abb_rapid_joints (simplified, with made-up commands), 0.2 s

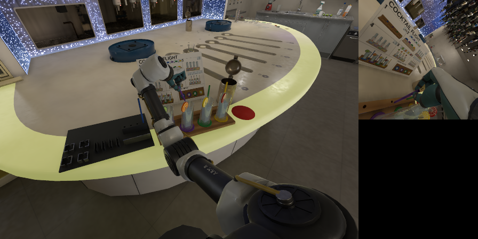R joints 51 7 75 -42 -93 23, 584 -421 224, -9 -41 -91, 66 -71 25, 0, tips 15 39 124, 16 57 125, 7 45 63, -10 42 56, -22 41 51. Torso joints 405. Base. Head -35 41. Camera 66 -53 595, 60 -43 -67, -58 -81 0
MoveAbsJ [50.9,6.8,75.5,-42.4,-92.7,22.9], v10, fine, tool0;
g_MoveTo 0.0;
Set_thumb [15.1,38.8,123.8];
Set_index [15.9,57.1,125.2];
Set_middle [6.8,45.5,62.8];
Set_ring [-9.9,42.2,56.1];
Set_little [-21.7,41.3,51.2];
Set_torso [405.3];
Set_base [0.0,0.0,0.0];
Set_head [-35.5,41.4];

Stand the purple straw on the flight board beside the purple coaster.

g_MoveTo 0.5;
Set_thumb [16.0,45.9,122.0];
Set_index [17.0,49.8,122.9];
Set_middle [6.8,45.5,62.6];
Set_ring [-10.0,42.4,55.7];
Set_little [-21.2,40.9,51.8];
Set_base [-0.1,0.1,0.0];
Set_head [-35.4,41.3];
